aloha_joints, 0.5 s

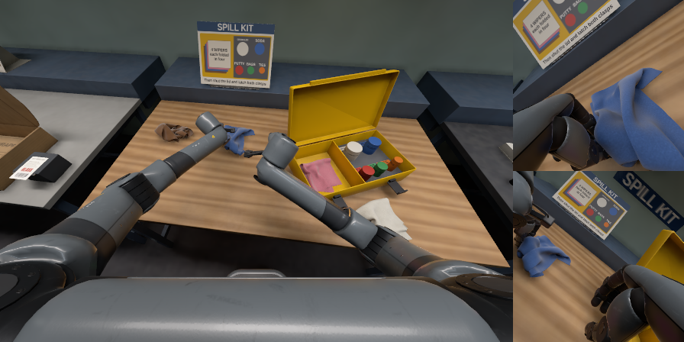R joints 22 23 -46 114 -9 -87 62, 551 -61 161, 17 -2 -99, 98 -12 17, 23, tips 17 27 124, 25 66 124, 6 67 124, -13 40 66. L joints 46 26 -50 58 24 -51 50, 740 176 42, 1 1 -100, -100 -9 -1, 0, tips 17 -35 124, 24 -52 125, 6 -49 125, -14 -42 56. Torso joints 716. Base. Head 0 55. Camera 122 0 660, 57 0 -82, 0 -100 0
[0.807, 0.448, -0.867, 1.004, 0.420, -0.889, 0.869, 0.00, 0.017, -0.035, 0.124, 0.024, -0.052, 0.125, 0.006, -0.049, 0.125, -0.014, -0.042, 0.056, 0.380, 0.409, -0.807, 1.986, -0.154, -1.518, 1.075, 0.24, 0.017, 0.027, 0.124, 0.025, 0.066, 0.124, 0.006, 0.067, 0.124, -0.013, 0.040, 0.066, 0.716, 0.000, 0.000, 0.000, 0.001, 0.961]

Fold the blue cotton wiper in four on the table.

[0.751, 0.598, -0.842, 1.155, 0.587, -0.848, 0.650, 0.00, 0.019, -0.056, 0.117, 0.023, -0.042, 0.121, 0.006, -0.039, 0.120, -0.014, -0.042, 0.056, 0.380, 0.409, -0.808, 1.986, -0.155, -1.519, 1.076, 0.24, 0.017, 0.026, 0.124, 0.025, 0.066, 0.124, 0.006, 0.067, 0.124, -0.013, 0.041, 0.066, 0.716, 0.000, 0.000, 0.000, 0.001, 0.961]
